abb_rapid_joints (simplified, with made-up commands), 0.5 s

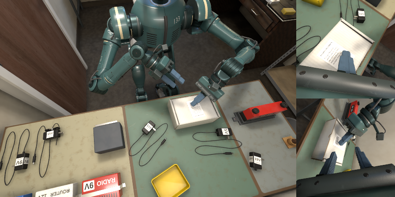R joints 57 32 -36 135 -125 81 -60, 426 -28 184, 59 66 -47, 31 35 89, 50. L joints 78 37 -63 102 -92 73 -6, 506 46 103, 23 -57 -79, -93 -38 0, 0. Torso joints 253. Base. Camera 706 -229 679, -43 11 -90, 24 97 1
T_ROB_R: MoveAbsJ [56.9,31.6,-36.2,135.1,-125.3,81.4,-60.1], v10, fine, tool0;
T_ROB_R: g_MoveTo 50.3;
T_ROB_L: MoveAbsJ [77.9,37.0,-63.3,101.7,-91.8,72.9,-6.3], v10, fine, tool0;
T_ROB_L: g_MoveTo 0.0;
Set_torso [253.0];
Set_base [0.0,0.0,0.0];

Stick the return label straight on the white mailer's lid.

T_ROB_R: MoveAbsJ [56.9,31.6,-36.2,134.9,-125.2,81.4,-60.1], v10, fine, tool0;
T_ROB_L: MoveAbsJ [76.1,38.3,-63.9,104.8,-93.3,71.5,-4.7], v40, fine, tool0;
T_ROB_L: g_MoveTo 0.4;
